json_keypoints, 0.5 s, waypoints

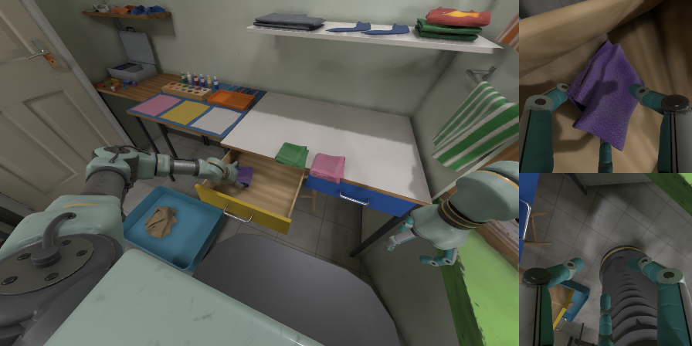R 393 -265 861, 0 0 -100, -100 0 0, 72, tips 0 -44 146, 38 22 147, -38 22 147. L 580 353 656, 59 -1 -81, 81 -1 59, 77, tips 0 47 147, 40 -23 147, -40 -23 147. Base. Head 22 48. Camera 98 30 1321, 62 25 -75, 37 -93 0
{"right": {"points": [392.9, -265.0, 980.6, 439.1, -265.2, 860.7, 347.5, -264.8, 860.4], "thumb": [0.0, -44.0, 146.2], "index": [37.9, 22.0, 146.7], "middle": [-37.6, 21.8, 146.7]}, "left": {"points": [509.5, 353.9, 753.6, 619.3, 352.7, 685.0, 540.5, 354.0, 627.9], "thumb": [0.0, 46.7, 146.6], "index": [40.4, -23.2, 146.9], "middle": [-40.4, -23.4, 146.7]}, "base": [0.0, 0.0, 0.000], "head": [0.383, 0.837]}

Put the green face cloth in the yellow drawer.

{"right": {"points": [393.1, -264.8, 980.6, 439.2, -265.0, 860.7, 347.3, -264.6, 860.6], "thumb": [0.0, -44.2, 146.2], "index": [38.5, 22.3, 146.4], "middle": [-37.6, 21.6, 146.7]}, "left": {"points": [509.4, 353.7, 760.8, 618.8, 352.6, 691.9, 540.8, 353.8, 635.3], "thumb": [0.0, 46.7, 146.7], "index": [40.3, -23.2, 146.9], "middle": [-39.7, -22.7, 146.4]}, "base": [-0.2, 0.0, 0.000], "head": [0.381, 0.838]}
